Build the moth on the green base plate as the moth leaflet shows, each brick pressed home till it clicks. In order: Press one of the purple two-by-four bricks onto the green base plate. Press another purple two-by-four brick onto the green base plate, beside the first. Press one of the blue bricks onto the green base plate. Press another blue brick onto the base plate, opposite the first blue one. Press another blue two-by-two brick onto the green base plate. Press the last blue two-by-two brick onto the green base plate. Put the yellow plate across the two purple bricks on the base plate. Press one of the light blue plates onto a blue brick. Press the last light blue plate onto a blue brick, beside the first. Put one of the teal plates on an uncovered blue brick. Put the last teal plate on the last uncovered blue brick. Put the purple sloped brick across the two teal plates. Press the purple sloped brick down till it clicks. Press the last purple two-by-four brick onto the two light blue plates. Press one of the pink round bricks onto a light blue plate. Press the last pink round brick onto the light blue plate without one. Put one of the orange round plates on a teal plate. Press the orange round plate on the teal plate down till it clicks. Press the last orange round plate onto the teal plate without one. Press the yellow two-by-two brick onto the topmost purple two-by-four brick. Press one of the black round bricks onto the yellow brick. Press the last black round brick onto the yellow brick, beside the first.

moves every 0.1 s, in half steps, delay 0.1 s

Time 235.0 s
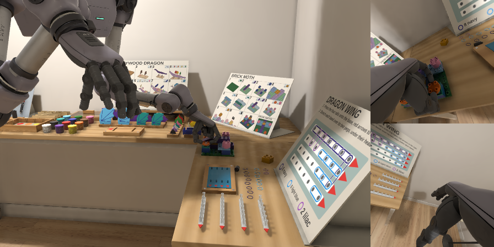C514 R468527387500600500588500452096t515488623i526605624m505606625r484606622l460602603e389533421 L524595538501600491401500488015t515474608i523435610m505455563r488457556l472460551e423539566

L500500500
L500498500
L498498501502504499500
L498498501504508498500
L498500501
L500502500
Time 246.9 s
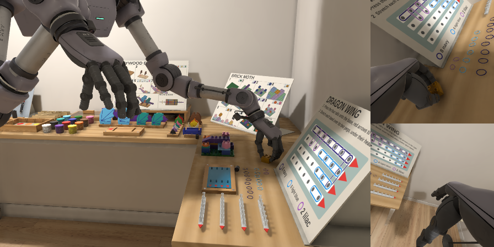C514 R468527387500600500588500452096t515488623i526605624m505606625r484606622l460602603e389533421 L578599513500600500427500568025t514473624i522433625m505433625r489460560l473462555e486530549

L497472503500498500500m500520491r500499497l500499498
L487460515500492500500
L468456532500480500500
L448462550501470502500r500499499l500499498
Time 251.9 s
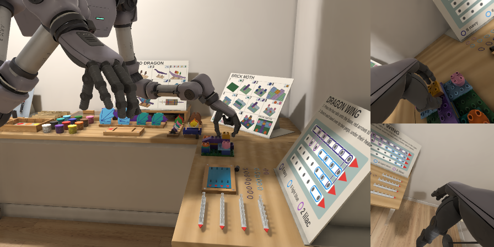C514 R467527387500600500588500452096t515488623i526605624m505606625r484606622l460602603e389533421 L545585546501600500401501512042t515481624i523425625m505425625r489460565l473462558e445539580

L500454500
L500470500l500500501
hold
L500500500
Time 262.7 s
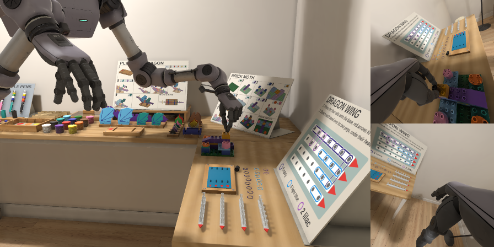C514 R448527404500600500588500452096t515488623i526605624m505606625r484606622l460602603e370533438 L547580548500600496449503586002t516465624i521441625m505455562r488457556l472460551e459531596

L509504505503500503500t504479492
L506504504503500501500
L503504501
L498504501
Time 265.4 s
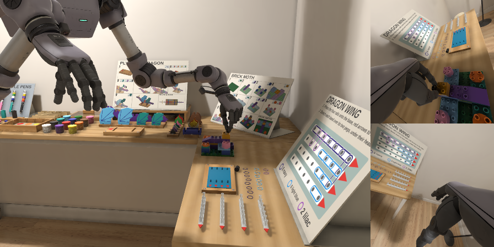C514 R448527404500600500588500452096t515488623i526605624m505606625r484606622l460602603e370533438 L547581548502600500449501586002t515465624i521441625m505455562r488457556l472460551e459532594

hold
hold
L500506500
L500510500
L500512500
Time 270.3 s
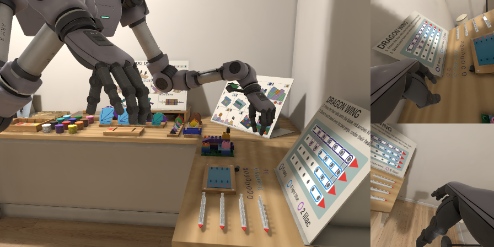C514 R474527377500600500588500452096t515488623i526605624m505606625r484606622l460602603e396533411 L568577514502600500456501590017t515476625i522431626m505456574r489460566l473462560e482534563

L444532433501536502500i500499500
L443534431501538502500
L444536433501538502500
L447538436501536502500
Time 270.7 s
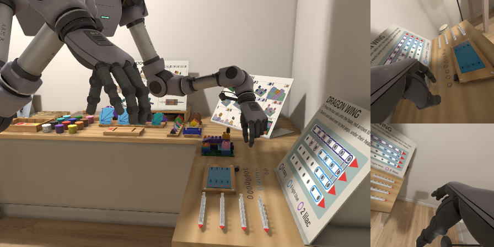C514 R474527377500600500588500452096t515488623i526605624m505606625r484606622l460602603e396533411 L557584501501600500480500598019t515477625i523430626m505456574r489460566l473462560e478537550

L456538445500530500500
L471538465500522500500
L484536483501512502500
L496522495
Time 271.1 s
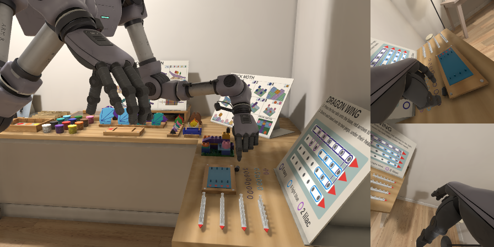C514 R474527377500600500588500452096t515488623i526605624m505606625r484606622l460602603e396533411 L548592492501600500500500600019t515477625i523429626m505456574r489460566l473462560e476538542

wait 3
L500500500
hold
L498500501
hold
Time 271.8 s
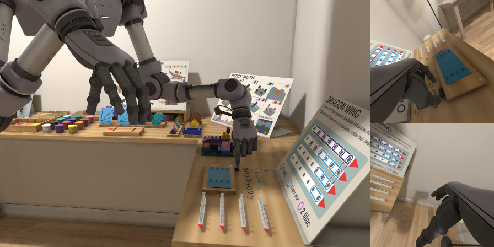C514 R474527377500600500588500452096t515488623i526605624m505606625r484606622l460602603e396533411 L548593491501600501500499600019t515477625i523430626m505456574r489460566l473462560e476538542

hold
hold
L500514500
L500530500
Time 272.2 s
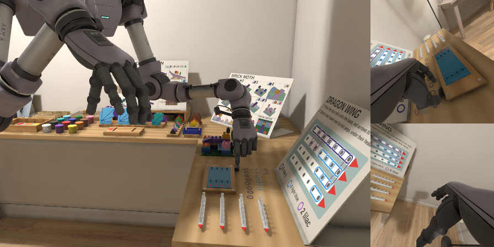C514 R474527377500600500588500452096t515488623i526605624m505606625r484606622l460602603e396533411 L548593491501600501500499600019t515477625i523430626m505456574r489460566l473462560e476538542

L500536500500502500500
L502532499
L500520500
L500508500
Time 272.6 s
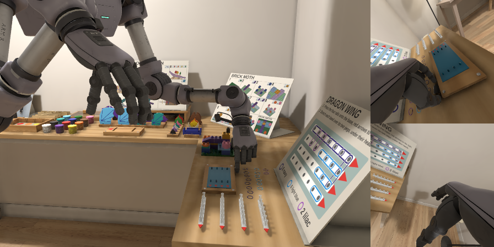C514 R474527377500600500588500452096t515488623i526605624m505606625r484606622l460602603e396533411 L548600491501600501501499600019t515477625i523430626m505456574r489460566l473462560e477537541

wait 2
Lt500495500i500504500
Lt500494500i500505500
Lt500494500
Lt500494500i500506500
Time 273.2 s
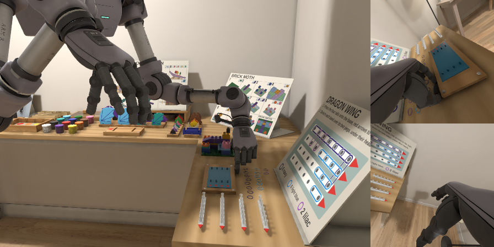C514 R474527377500600500588500452096t515488623i526605624m505606625r484606622l460602603e396533411 L548600491501600500501500600013t515473625i522433626m505456574r489460566l473462560e477537541

Lt500495500i500506500
Lt500495500i500506500
L499502503500500500500t500498499i500504499
L499502503t501493497i500508497m500500499r500500498l500500499
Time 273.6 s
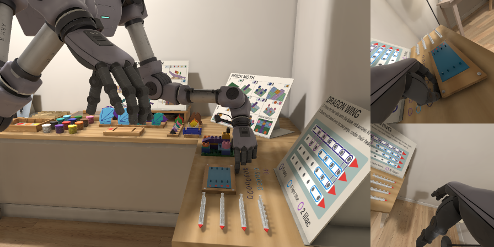C514 R474527377500600500588500452096t515488623i526605624m505606625r484606622l460602603e396533411 L548600491501600500501500600009t515469625i522435627m505456574r489460566l473462560e477537541

Lt501489497i499511496m500500497r500500497l500500497
Lt501489497
Lm500500497r500500497
Lt502490497m500500497r500500497l500500498
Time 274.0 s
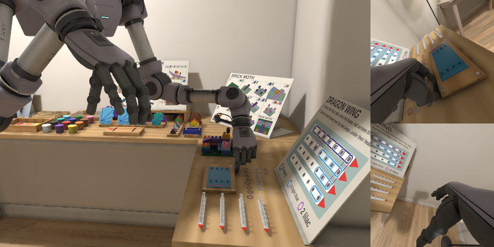C514 R474527377500600500588500452096t515488623i526605624m505606625r484606622l460602603e396533411 L548601492501600500501500600007t514468624i522437626m505456571r489460563l473462557e477538541

Lm500500497l500500498
Lm500500497r500500497l500500498
Lm500500497l500500498
L503492501
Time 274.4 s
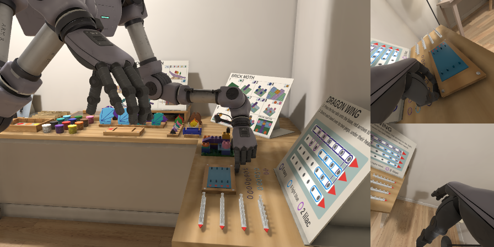C514 R474527377500600500588500452096t515488623i526605624m505606625r484606622l460602603e396533411 L548601492501600500501500600007t514468624i522437626m505456568r489460560l473462555e477538541

L508478507t503491498m500500497r500499497l500499498
L520472524500502500500
L533480549500504500500
L545492570500508500500t502490497m500499498r500499499l500499498
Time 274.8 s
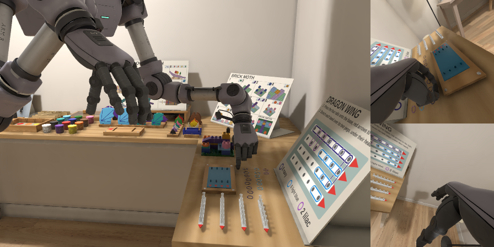C514 R474527377500600500588500452096t515488623i526605624m505606625r484606622l460602603e396533411 L550597493501600500502500600007t515468624i522437626m505456565r488459557l473462553e478537543

L550498583500508500500
L554500585498508501500
L555500587500510500500
L552500582500508500500
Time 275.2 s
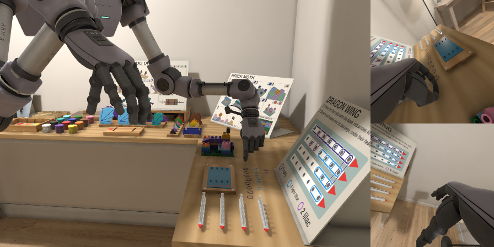C514 R474527377500600500588500452096t515488623i526605624m505606625r484606622l460602603e396533411 L561596511500600500508500600007t515468624i522437626m505455563r488458556l472461551e491531555

L546500572500508500500
L532508556
L518518531
L506524513500502500500
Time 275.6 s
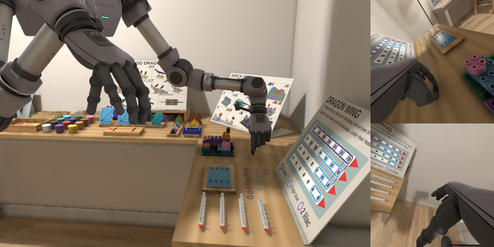C514 R474527377500600500588500452096t515488623i526605624m505606625r484606622l460602603e396533411 L569597524501600500513500599007t515468624i522437626m505455563r488458556l472461551e499526558

L503518503
L503510501
L500504500
hold
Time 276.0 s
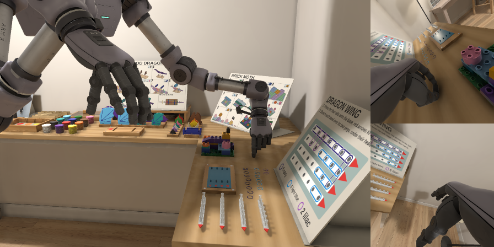C514 R474527377500600500588500452096t515488623i526605624m505606625r484606622l460602603e396533411 L570600526501600500513500599007t515468624i522437626m505455563r488458556l472461551e502524557

hold
hold
Lt502493498i499508498r500499500l500499500
Lt501498499i500503499
Lt500501500i500499500r500501500l500501500
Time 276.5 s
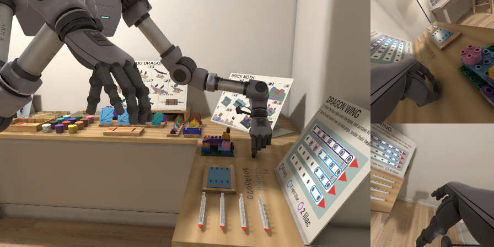C514 R474527377500600500588500452096t515488623i526605624m505606625r484606622l460602603e396533411 L570601526501600500513500599008t515469624i522437626m505455563r488457556l472460551e502524557

Lr500501500l500501500
Li500499500
Lt500501500i500499500
Lt500503500i500497500
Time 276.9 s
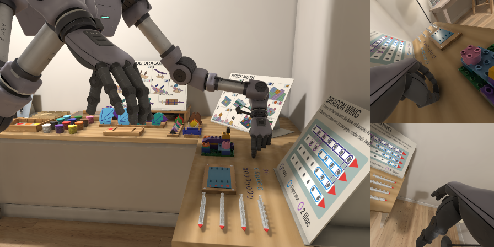C514 R474527377500600500588500452096t515488623i526605624m505606625r484606622l460602603e396533411 L570601526501600500513500599010t515470624i522435626m505455563r488458556l472461551e502524557

Lt500506500i500494500m500501503r500501503l500501502
Li500493500m500500506r500501505l500501504
Lm500500506r500501505l500500506
Li500497500m500500506r500501506l500500506
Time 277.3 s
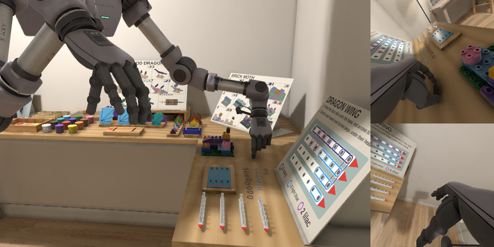C514 R474527377500600500588500452096t515488623i526605624m505606625r484606622l460602603e396533411 L570601526501600500513500599019t515476624i523429626m505455568r489459560l473462555e502524557

Li500501500m500501505r500501505l500501504
Lm500501505l500501503
Lr500500502
Li500501500
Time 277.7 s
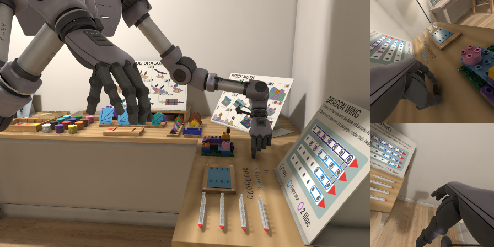C514 R474527377500600500588500452096t515488623i526605624m505606625r484606622l460602603e396533411 L570601526501600500513500599018t514476624i523430626m505457574r489460566l473462559e502524557

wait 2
L500486500502498499500t501497500i500503500
L500474500504494498500
L500476500507484497500t501493499i500507499m500500498r500500498l500500498
L499486498513474494500t500500501i500501500m500500501r500500501l500500501
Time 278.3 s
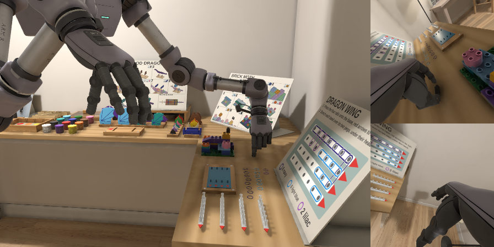C514 R474527377500600500588500452096t515488623i526605624m505606625r484606622l460602603e396533411 L570597526501600502510498599014t515474624i522432626m505457574r489460566l473462560e498526559

L498494496515468493500t500499500i500502500m500500501r500500501l500500501
L498494496516464491500t499502501i500498501m500500501l500500501
L498494496515464489500t500501500i500499500
L498494496514464487500
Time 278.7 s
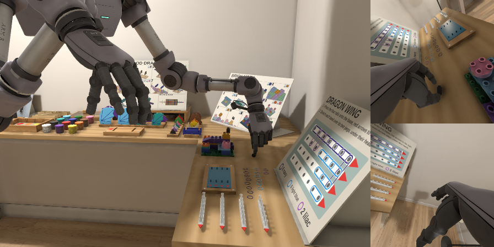C514 R474527377500600500588500452096t515488623i526605624m505606625r484606622l460602603e396533411 L570595526505599513487488598013t515473625i522434626m505457575r489460566l473462560e489532560

L498494496514466487500
L498494496515466484500
L499494498515466484500
L497496499514466483500
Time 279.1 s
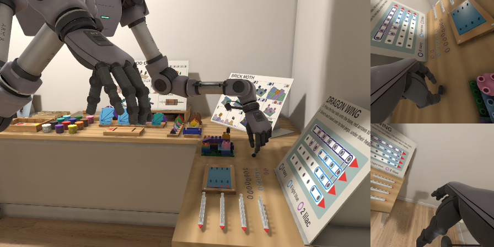C514 R474527377500600500588500452096t515488623i526605624m505606625r484606622l460602603e396533411 L570594526510596524462481590014t515474625i522433625m505457574r489460566l473462560e480536557

L498494496514466483500
L497496497514468483500
L498494496513468481500
L497496497512468479500
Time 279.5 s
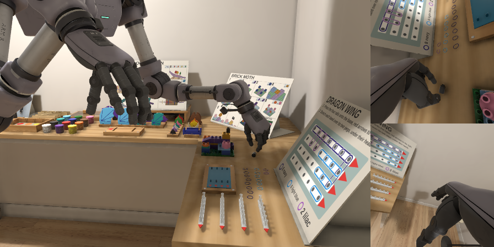C514 R474527377500600500588500452096t515488623i526605624m505606625r484606622l460602603e396533411 L570593526514592536439479576014t515474625i522433625m505457574r489460566l473462560e473539550

L497496497512468479500
L498496496512468477500
L499496498512470477500
L497496499512470477500
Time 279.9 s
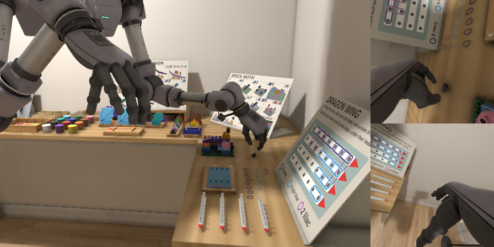C514 R474527377500600500588500452096t515488623i526605624m505606625r484606622l460602603e396533411 L570591525518587546420485559014t515474625i522433625m505457574r489460566l473462560e467540543

L496498500513470475500
L495498498512470473500
L496502500512472473500
L498504501510474474500
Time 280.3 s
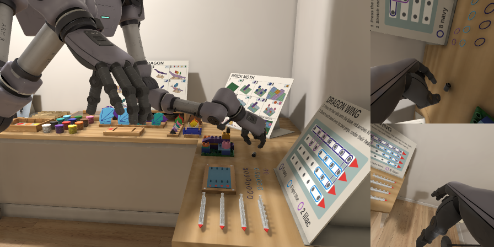C514 R474527377500600500588500452096t515488623i526605624m505606625r484606622l460602603e396533411 L569590526522579557408497539014t515474625i522433625m505457574r489460566l473462560e463540538

L499508498508476474500
L499510498508478474500
L499514498506484480500
L500518500503492488500
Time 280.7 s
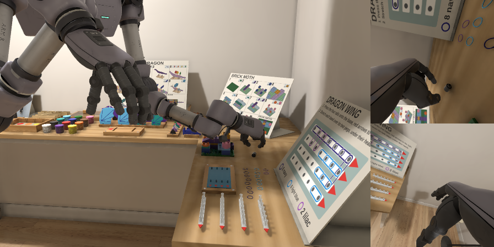C514 R474527377500600500588500452096t515488623i526605624m505606625r484606622l460602603e396533411 L569592526525571566404512524014t515474625i522433625m505457574r489460566l473462560e464540535

L502514499
hold
hold
hold
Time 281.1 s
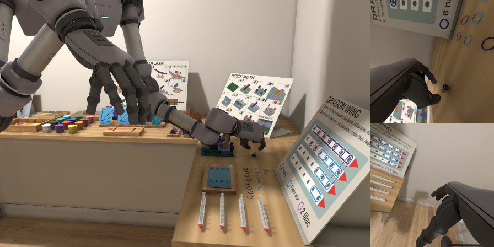C514 R474527377500600500588500452096t515488623i526605624m505606625r484606622l460602603e396533411 L569594526526570567404515522014t515474625i522433625m505457574r489460566l473462560e464540535

hold
hold
L499514503
L499528503
L499532503498500501500
